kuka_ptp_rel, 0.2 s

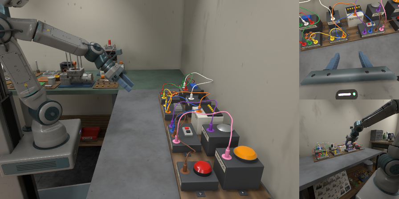R joints -40 -22 -25 136 -57 36 69, 448 -14 189, 68 -19 -70, -27 -96 0, 59. Torso joints 345. Camera 366 -942 495, 17 91 -37, 98 -19 0

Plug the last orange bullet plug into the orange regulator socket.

PTP_REL {A1 -1.10, A2 -2.82, A3 -0.34, A4 -0.85, A5 3.89, A6 3.62, A7 -5.07}
